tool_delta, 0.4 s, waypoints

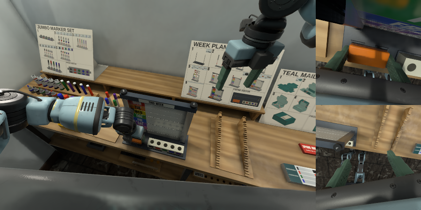R 226 245 304, 1 100 0, 99 0 14, 80. L -114 586 310, 4 98 17, 97 0 -26, 79. Base. Head 4 48. Camera 626, 0 74 67, 100 0 0

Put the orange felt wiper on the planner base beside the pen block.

R500500500 L499500507500500500490 B500500500
